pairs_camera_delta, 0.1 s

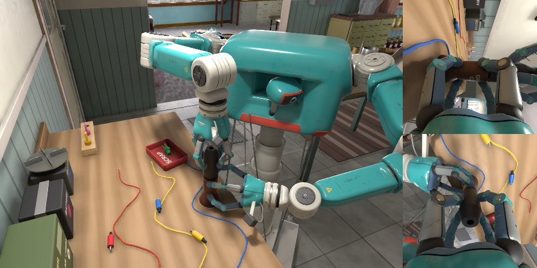R 24 61 633, 0 85 52, -75 -35 56, 36, tips 0 -24 122, 25 0 122, 0 25 122, -24 0 122. L 31 130 671, -95 -11 29, -26 -24 -94, 43, tips 0 29 122, 28 0 123, 0 -28 123, -32 0 122. Base. Camera 521, 1 -85 -53

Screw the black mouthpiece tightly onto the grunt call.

R: position x=-1 y=+0 z=+0 rotation rx=+0.1 ry=-0.2 rz=-0.2 grip=+12 thumb thumb_x=+0 thumb_y=-7 thumb_z=+1 index index_x=+7 index_y=+0 index_z=+1 middle middle_x=+0 middle_y=+8 middle_z=+1 ring ring_x=-7 ring_y=+0 ring_z=+1 | L: position x=+0 y=+2 z=+1 rotation rx=-0.1 ry=+0.1 rz=-0.4 grip=-15 thumb thumb_x=+1 thumb_y=-28 thumb_z=-15 index index_x=-44 index_y=-8 index_z=-33 middle middle_x=+7 middle_y=+46 middle_z=-39 ring ring_x=+41 ring_y=-10 ring_z=-26
